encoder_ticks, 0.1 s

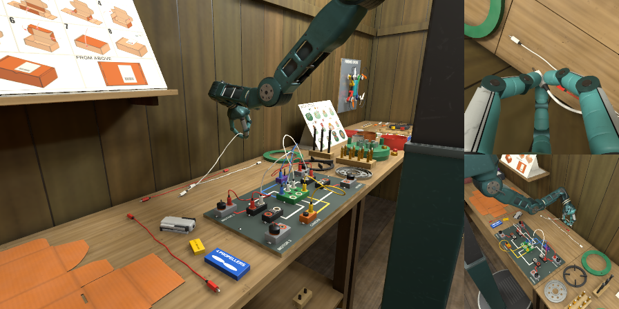R joints -1 39 59 -60 -96 -96, 583 -137 175, -1 -34 -94, 1 94 -34, 6, tips 0 -10 149, 10 6 151, -11 6 151. Torso joints 757. Base. Camera -172 689 396, 69 -68 -27, -71 -71 -3
2039,2490,2721,1365,961,955,6,0,-10,149,10,6,151,-11,6,151,757,0,0,2048

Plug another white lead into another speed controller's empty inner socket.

2039,2491,2709,1366,966,963,24,0,11,136,-23,-11,123,23,-12,121,765,0,0,2048
